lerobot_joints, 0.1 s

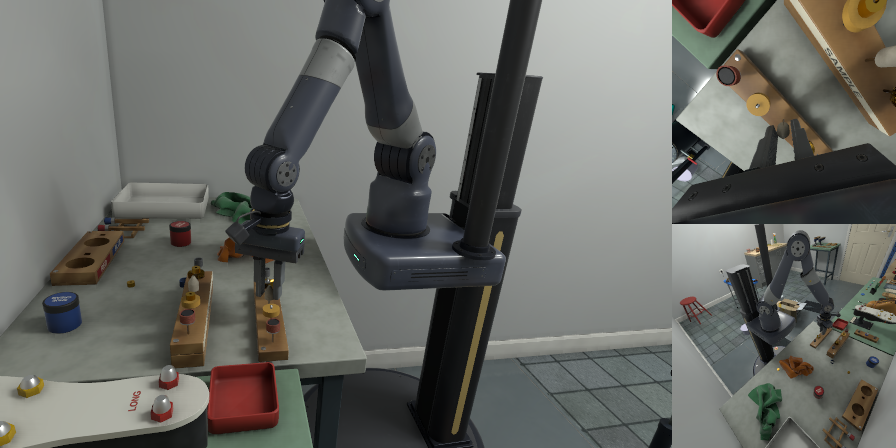R joints -33 39 106 0 34 149, 376 201 863, 0 0 -100, 90 -43 0, 22. Torso joints 525. Base. Camera 430 864 1242, -23 -91 -35, -97 22 8
{"j1.pos": -33.1, "j2.pos": 39.3, "j3.pos": 106.4, "j4.pos": -0.2, "j5.pos": 34.1, "j6.pos": 148.5, "grip.pos": 20, "t1.pos": 525.0, "forward.pos": 0.0, "left.pos": 0.0, "turn_left.pos": 0.0}

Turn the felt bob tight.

{"j1.pos": -33.0, "j2.pos": 39.3, "j3.pos": 106.2, "j4.pos": 0.0, "j5.pos": 34.5, "j6.pos": 119.0, "grip.pos": 28, "t1.pos": 525.0, "forward.pos": 0.0, "left.pos": 0.0, "turn_left.pos": 0.0}
